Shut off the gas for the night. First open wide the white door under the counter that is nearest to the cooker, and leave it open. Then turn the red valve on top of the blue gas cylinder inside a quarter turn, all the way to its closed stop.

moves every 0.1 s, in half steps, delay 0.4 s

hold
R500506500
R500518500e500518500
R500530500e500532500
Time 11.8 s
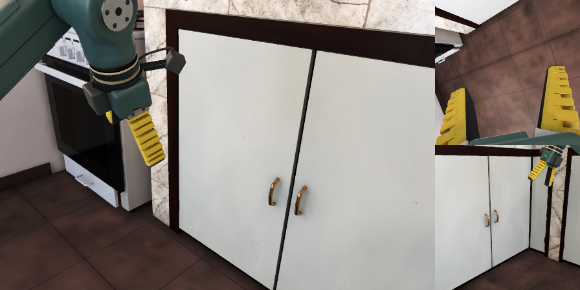C525 R470559375504591541565529430092e413541313

R500530500e502536502
R500518500e500522502
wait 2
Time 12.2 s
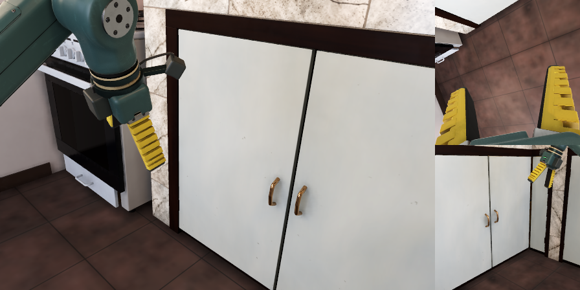C525 R470562375504591541565529430092e413543313

hold
hold
B501500500
B509500500
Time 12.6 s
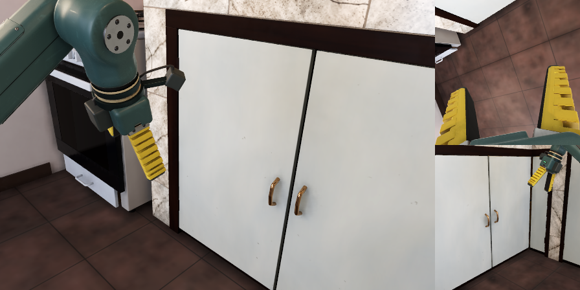C525 R470565375504591541565529430092e413548313

B523500500
B538500500
B550500499
B557500499
B560500500
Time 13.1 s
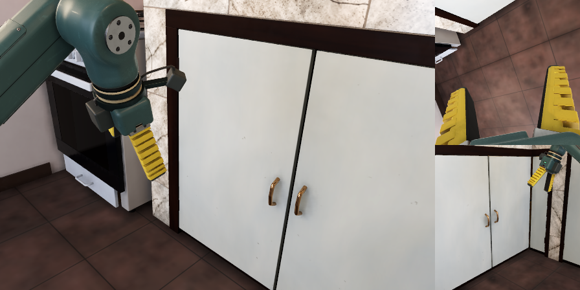C525 R472565377504591541565529430092e416548316

B558500500
B552500500
B541500499
B528500500
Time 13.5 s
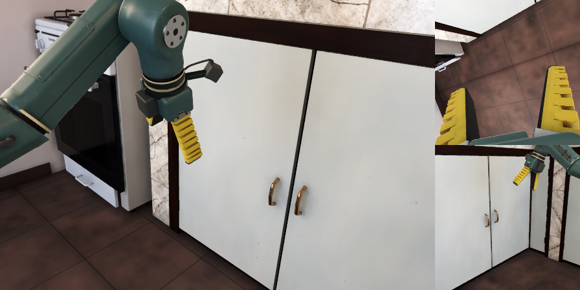C525 R486565393504591541565529430092e427548328

B513500500
hold
hold
hold
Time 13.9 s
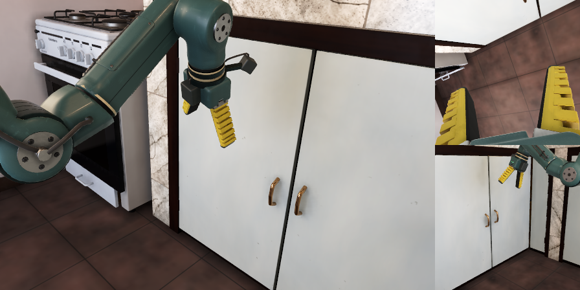C525 R500565409504591541565529430092e442548345

hold
hold
hold
R502506500502508502460
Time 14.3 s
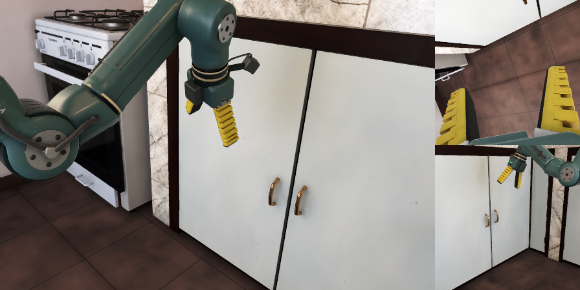C525 R501565409504591541565529430092e444548348

R508514504502518506460
R514524508504532512460
R522534512508546516461
R526546512510560520500
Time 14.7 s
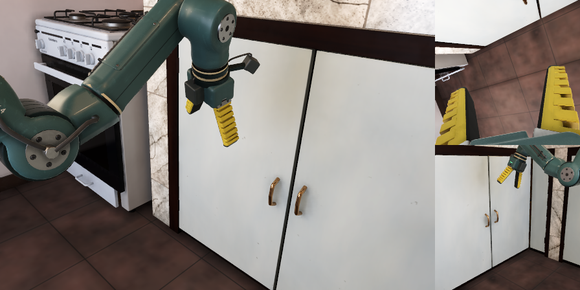C525 R501565409504591541565529429092e444548348

R530552514510570524500
R530556516512574526500
R532554519512576526500
R532556515512576526500
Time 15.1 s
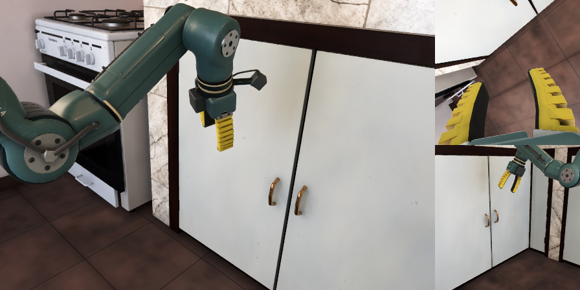C525 R505571411507590543540537416052e444549347

R532556517512576524500
R532556517512576524500
R532554517516574526500
R532556517518574526500
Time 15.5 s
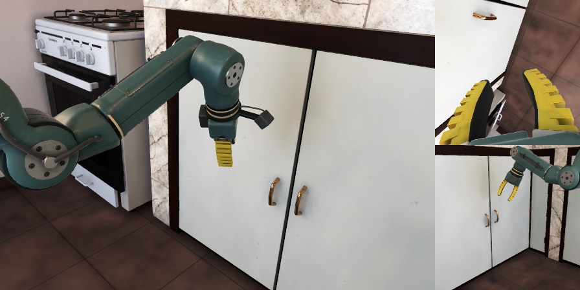C525 R511583415513588545483547413046e444551347

R532556517520572526500
R532556517524572526500
R532556517526572526500
R532556517524572526500
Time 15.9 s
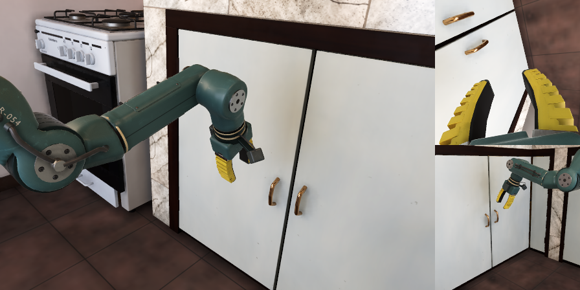C525 R518595418521587544433546442046e445553349

R532554517524572526500
R532554517526572526500
R532554515526570524500
R528548514522562522500
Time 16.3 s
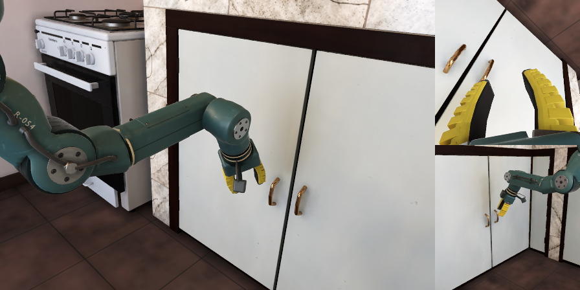C525 R525607422527585546406534492046e448555351

R522540512518552518500
R516528510514538514500
R510518504508524508500
R504508502504512504500
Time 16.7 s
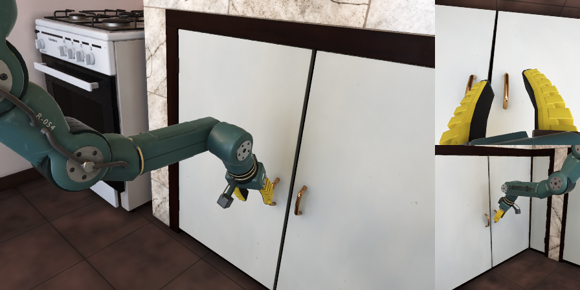C525 R532619425535582545412513545046e451556355

hold
hold
hold
R508502510500500500486
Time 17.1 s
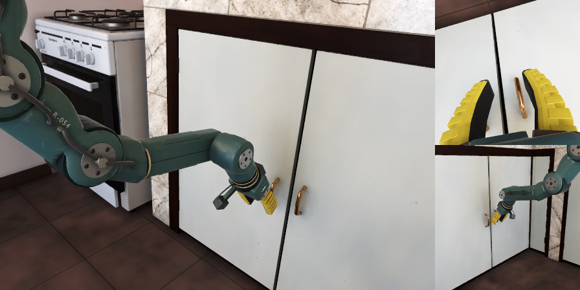C525 R535624426538582543425501566046e454557359

R516506524
R527510544
R533514555
R533516551
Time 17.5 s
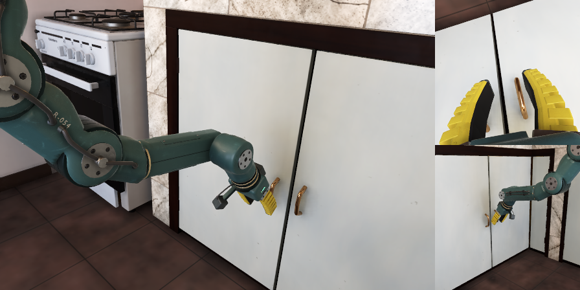C525 R535624427538582543425500567046e454557359

R529514540
R520510524
R510506512
R504504504
